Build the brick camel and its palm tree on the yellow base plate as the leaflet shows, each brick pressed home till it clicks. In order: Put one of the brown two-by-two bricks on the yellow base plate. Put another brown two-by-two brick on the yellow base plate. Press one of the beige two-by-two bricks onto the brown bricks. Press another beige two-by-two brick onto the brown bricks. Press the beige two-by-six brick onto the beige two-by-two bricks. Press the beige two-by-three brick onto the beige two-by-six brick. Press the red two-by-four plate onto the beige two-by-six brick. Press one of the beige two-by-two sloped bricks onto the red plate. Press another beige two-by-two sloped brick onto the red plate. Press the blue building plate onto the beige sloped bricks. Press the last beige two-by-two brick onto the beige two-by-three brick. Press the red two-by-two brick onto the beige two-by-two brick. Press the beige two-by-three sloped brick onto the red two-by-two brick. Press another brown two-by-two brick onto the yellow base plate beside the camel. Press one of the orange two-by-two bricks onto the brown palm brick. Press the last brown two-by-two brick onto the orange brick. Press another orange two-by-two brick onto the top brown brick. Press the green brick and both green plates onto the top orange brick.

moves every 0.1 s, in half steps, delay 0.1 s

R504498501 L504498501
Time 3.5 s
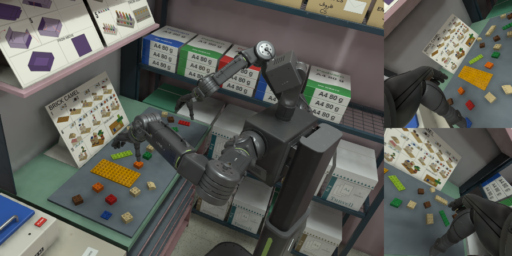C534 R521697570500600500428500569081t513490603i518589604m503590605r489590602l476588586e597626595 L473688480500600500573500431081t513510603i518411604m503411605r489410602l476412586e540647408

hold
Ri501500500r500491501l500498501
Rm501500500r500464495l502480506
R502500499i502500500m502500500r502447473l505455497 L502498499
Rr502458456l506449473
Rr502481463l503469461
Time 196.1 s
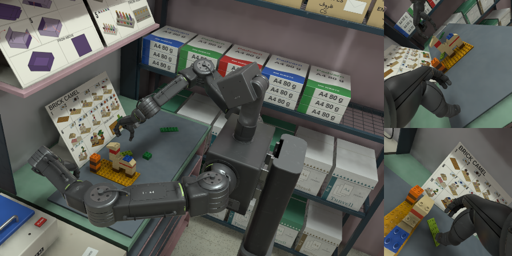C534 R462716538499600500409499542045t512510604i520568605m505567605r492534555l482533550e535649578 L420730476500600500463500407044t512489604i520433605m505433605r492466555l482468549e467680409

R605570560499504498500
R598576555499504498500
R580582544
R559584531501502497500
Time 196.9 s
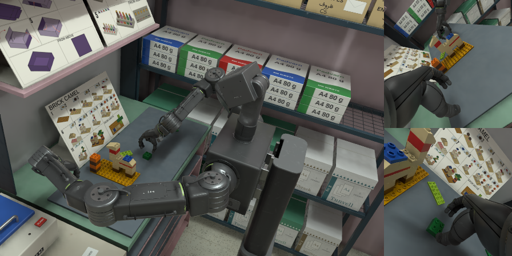C534 R485740552500600500410500544045t512510604i520568605m505567605r492534555l482533550e554662591 L420730476500600500463500407044t512489604i520433605m505433605r492466555l482468549e467680410

hold
hold
hold
R502514499500502500500
R503528501498504501500t500503500i500497500m500497500
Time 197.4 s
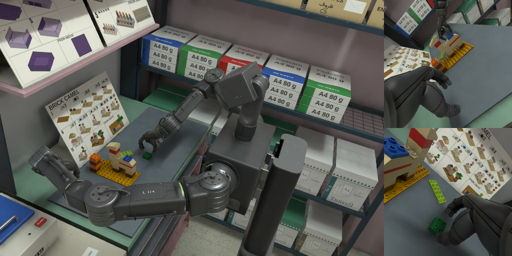C534 R485741552500600500410500544045t512510604i520568605m505567605r492534555l482533550e553664591 L420730476500600500463500407044t512489604i520433605m505433605r492466555l482468549e467680409

R503534501t500509500i500492500m500495500
R503530501t500511500i500490500m500495500
R503522498t500504500i500496500m500495500
R503512498t500503500i500497500m500495500
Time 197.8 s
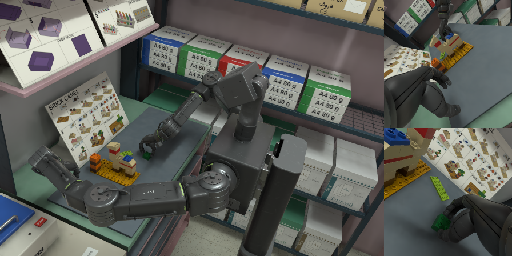C534 R485746552500600499411500546030t512519604i520560605m505562605r492534555l482533550e552667591 L420730476500600500463500407044t512489604i520433605m505433605r492466555l482468549e467680410

R502508499t501506499i500496500m500497499
Rt503524493i499487497m500490496r500500498l501501498
Rt505538483i498480493m499483492
R502500499t505540480i497479492m499481492r500500497l501500498
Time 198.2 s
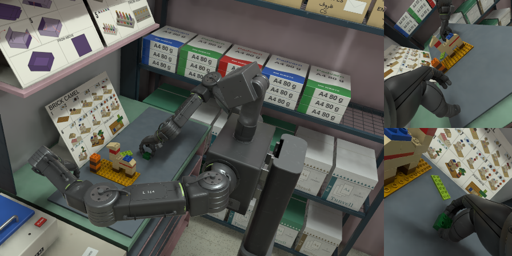C534 R485747552500600500411500546026t513520604i520559605m506559605r492534554l482533549e552668591 L420730476500600500463500407044t512489604i520433605m505433605r492466555l482468549e467680409

R499488498500496500500t505539481i497478492l500500498
R495476498500492500500t505536483i497479493m499482493r500500498l500500498
R481468499501478502500t504531487i498482495m499485495r500500498l500500498e512492505
R469468497501466502500t503525491i498486496m500489496r500500498l500500498e508496502
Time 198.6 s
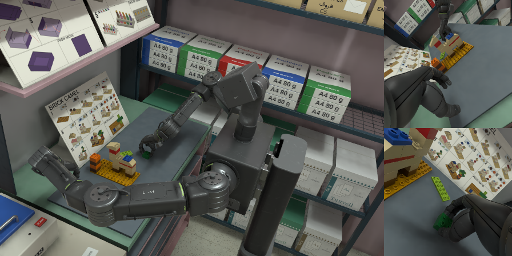C534 R484745552500600499410500543025t512521604i520559605m505559605r492534551l482533546e552667591 L420730476500600500463500407044t512489604i520433605m505433605r492466555l482468549e467680410

R460474498500456500500t502519494i499489497m501491497r500500498
R455478498500454500500t501514496i499491498m500494498r500500498l500501498
R452482497500452500500t501510498i499493499m500495499
R454484496501452502500t501509498i499494498m500497499r499501498
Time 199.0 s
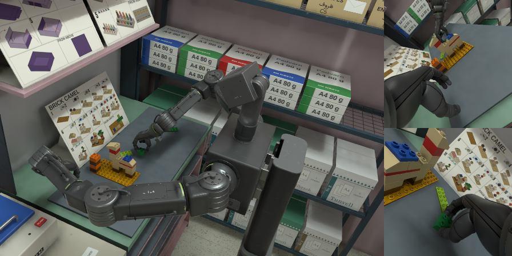C534 R476741551501600500401501516027t512520604i520559606m505559605r492534549l482534544e552665591 L420730476500600500463500407044t512489604i520433605m505433605r492466555l482468549e467680409

R454486496499452503500t501511498m500496499l500501499e481486490
R457488497498452501500t502516496i499492498m500494498e478494490
R457490497498452501500t503524493i498488497m499490497r500502500e474492487
R455492498501452502500t504531488i498484495m499486495e472500486
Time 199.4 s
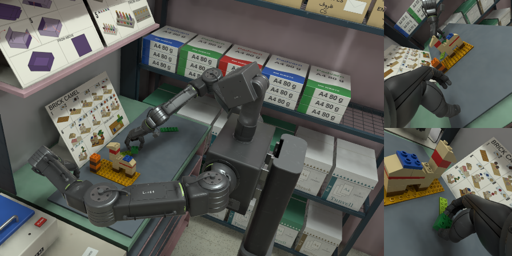C534 R469740551501600500400501491027t512520604i520559605m506559605r491535547l482535543e550663590 L420730476499600500463500407044t512489604i520433605m505433605r492466555l482468549e467680409

R454494496501452502500i498483495r500501500e465506483
R454496496501452502500t504529489
R454498496499452503500t503528489i498484495r500500499
R457506497499454503500t503525491i498486496m500489496
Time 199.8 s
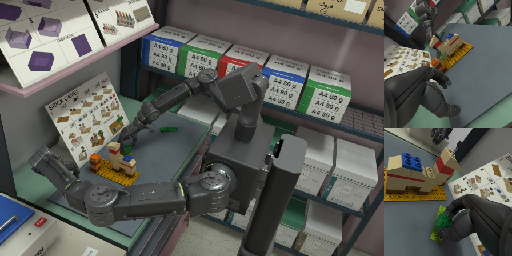C534 R461739550501600500407501464026t512521604i520559605m505559605r492536547l482535543e545663588 L420730476499600500463500407044t512489604i520433605m505433605r492466555l482468549e467680409

R469518497499464503500t502521493i499488497m500491497
R482526496499478503500t502518495i499489498m500492498
R495522498t502516496i499490498m500493498
R500512500t501514496i499491498m500494498
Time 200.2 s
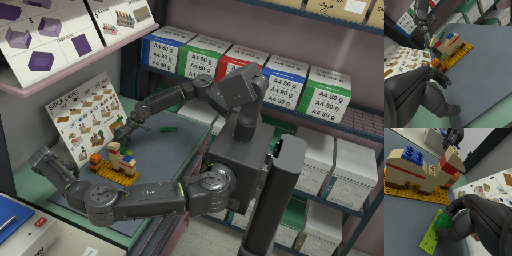C534 R456742550500600500415500447027t512520604i520559606m506559605r492536547l482535543e540670585 L420730476500600500463500407044t512489604i520433605m505433605r492466555l482468549e467680409

Rt501512497i499492498m499495498
R502500499t501511498m499495499
Rt502516496i499490497m499493498
Rt503524493i498487497m500490497
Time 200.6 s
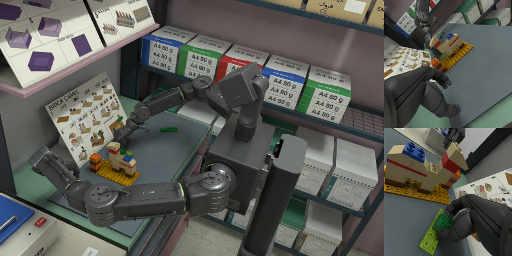C534 R455743550500600500416499446027t512519604i520558605m505559605r492536547l482535543e540671585 L420730476500600500463500407044t512489604i520433605m505433605r492466555l482468549e467680409

R503500498t503525492
R506504499m500490497
R506506499t503523493i499487496m500491497
R504506500t502520494i499488496
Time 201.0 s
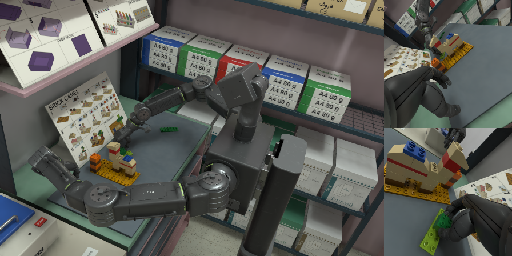C534 R456744550499600500416499446026t512520604i520559606m506559605r492536547l482535543e540671585 L420730476500600500463500407044t512489604i520433605m505433605r492466555l482468549e467680409

R503506498t502518495i499489497m499493498
R502508499t502515496i499491498m499494498
R502510499t502514497i499492498
R502512499t502513497m500495499
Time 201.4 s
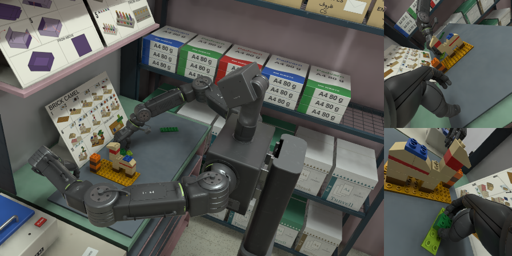C534 R456745550499600500416499446027t512519604i520559605m505559605r492536547l482535543e540672585 L420730476500600500463500407044t512489604i520433605m505433605r492466555l482468549e467680409

R503516498t502516496i499491498m500494499
R503520501t502519495i499490497m500493498
R503520501t502522493i498488497m500491497
Rt503523493
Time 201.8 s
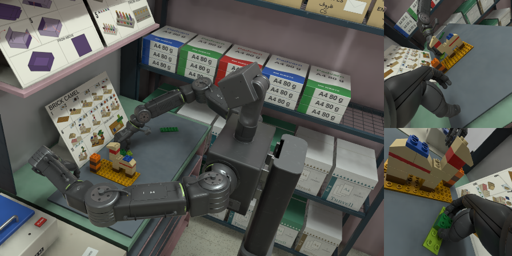C534 R456746550499600500416499446026t512519604i520558605m505559605r492536547l482535543e540673585 L420730476499600500463500407044t512489604i520433605m505433605r492466555l482468549e467680410

Rt503526492i498487497m499490497
Rt503528490i499485496m499489496
hold
Rt503527491
Rt503525492i498487496m500490497
R504508500t503524493m500491498
R504498500t503521494i498489497m500492498
R505486502499502498500t502519494m500493498e498484501
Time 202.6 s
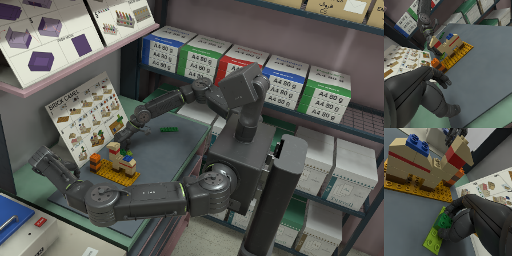C534 R456746550499600500416499446026t512520604i520558605m505559605r492536547l482535543e540673585 L420730476499600500463500407044t512489604i520433605m505433605r492466555l482468549e466680410

R508476507499508498500t502518495i499490497e504472502
R521468520500520500500t502517496i499490498m499494498e518462511
R534470536500532500500m499493498
R546478548500542500500t502519495
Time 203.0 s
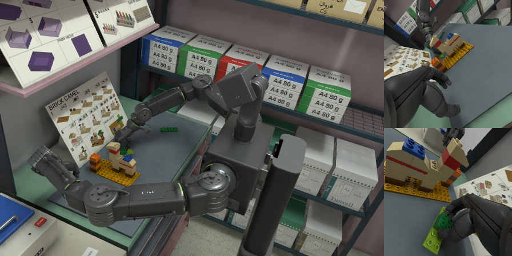C534 R457743551500600499413499450027t512520604i520558605m506559605r492536547l482535543e541669586 L420730476500600500463500407044t512489604i520433605m505433605r492466555l482468549e467680409

R549482553500546500500e551476524
R547486554500548500500t502516496m500494498e556490526
R547488554500548500500t502515496i499490497e555500524
R547490554500548500500i499491497e557504523
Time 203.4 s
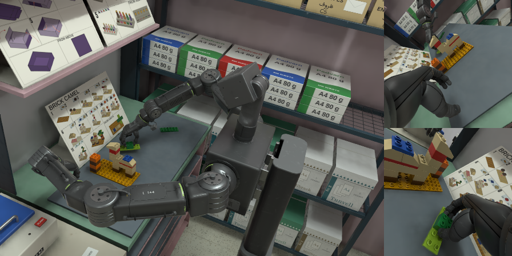C534 R465740561500600499403499477027t512520604i520559606m505559606r492536547l482535543e553664591 L420730476500600500463500407044t512489604i520433605m505433605r492466555l482468549e467680409

R549492553500548500500t502514497i499491498
R547492554500548500500t502518496i499490498m500493498
R547494554499548498500t503521494i498488497m500491497
R546492552499546498500
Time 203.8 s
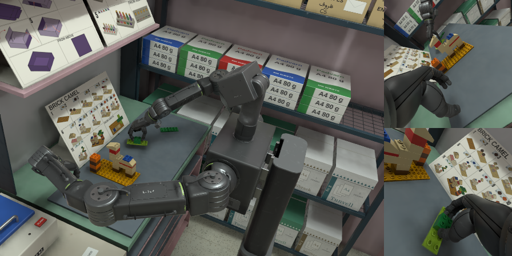C534 R472739570499600499400499502027t513519605i520558605m506559605r492536547l482535543e560665594 L420730476500600500463500407044t512489604i520433605m505433605r492466555l482468549e467680409

R546492552502546499500t502519495i498489497m499492498
R547494554502546499500t502518495m499493498
R547494554502548499500t502517495i499490497m499494498
R549496553500548500500t501516496m500494498
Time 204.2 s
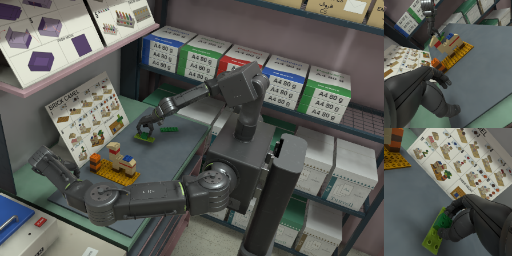C534 R479738579500600499404500529027t513520605i519559605m505559606r492536547l482535543e569667596 L420730476500600500463500407044t512489604i520433605m505433605r492466555l482468549e467680410

R547496554500548500500e529500502
R546496552500548500500t502518495m500493498
R546496552501546497500t502519495i499489498
R547496554501546497500
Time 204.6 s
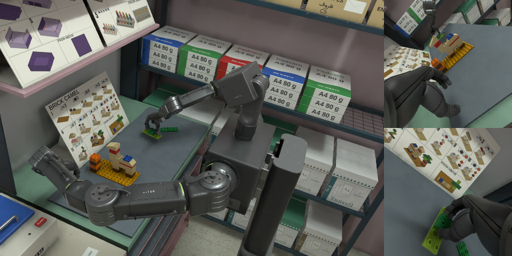C534 R487737589499600499416500555027t513520605i520559605m505559606r492536547l482535543e576667597 L420730476500600500463500407044t512489604i520433605m505433605r492466555l482468549e467680410

R547496554501548497500i499489497
R547498554500548500500t502517495
R546498552500548500500t501515496i499491497m500494498
R548500551502546499500i499491498
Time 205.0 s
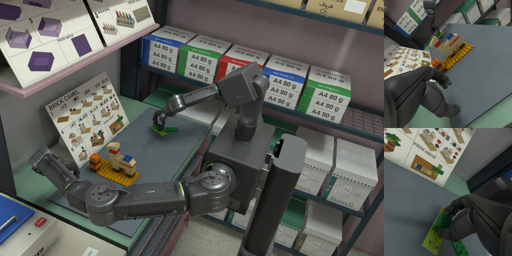C534 R495737598500600499435501576027t513520605i520558605m505559606r492536547l482535543e581668597 L420730476500600500463500407044t512489604i520433605m505433605r492466555l482468549e467680410

R548502551502546499500t502517496
R547504554502548499500t502519495i499489498m499493498
R543508551502546499500i499489497
R532518537502534499500t502518495
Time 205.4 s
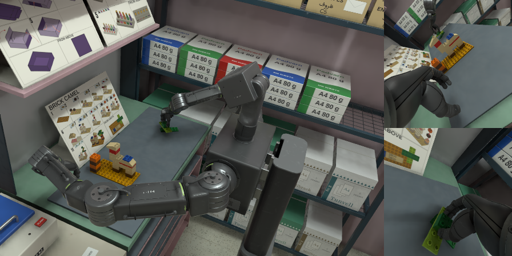C534 R503738609500600499461500592027t512520604i520558606m505559606r492536547l482535543e585670597 L420730476500600500463500407044t512489604i520433605m505433605r492466555l482468549e467680410

R522526522500520500500t502516496i499490497m500494498
R511520507t502515496
R504510502500504500500i499491498
R502502499t502516496
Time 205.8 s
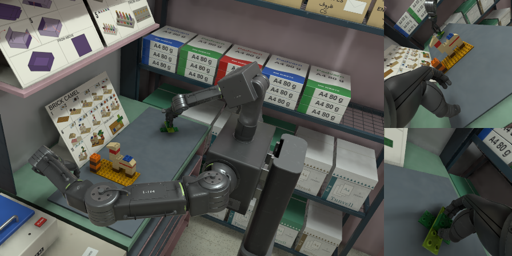C534 R507741613500600499473501596027t512519604i520558605m505559606r492536547l482535543e585671597 L420730476500600500463500407044t512489604i520433605m505433605r492466555l482468549e467680410

Rt502518495i498490497m500493498
hold
hold
Rt503519495
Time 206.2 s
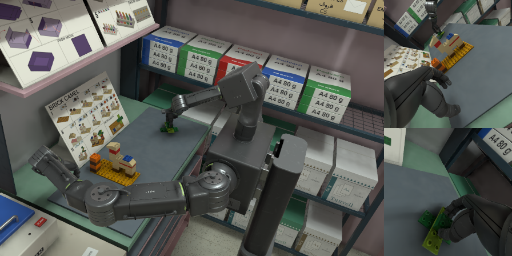C534 R507742613500600499473501596027t512519604i520558605m506559606r492536547l482535543e585671597 L420730476500600500463500407044t512489604i520433605m505433605r492466555l482468549e467680410

Rt503521494i499488497m499492497
hold
R502498496
hold
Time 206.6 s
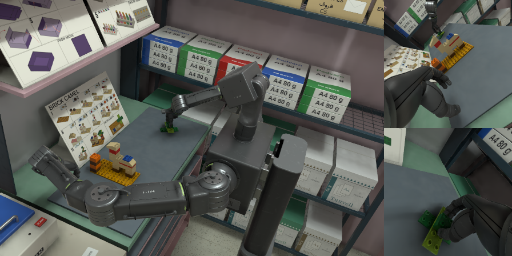C534 R507742613500600499473501596027t512520604i520558605m505559605r492536547l482535543e585671597 L420730476500600500463500407044t512489604i520433605m505433605r492466555l482468549e467680410

hold
hold
R501502502
R502504503
R501506502
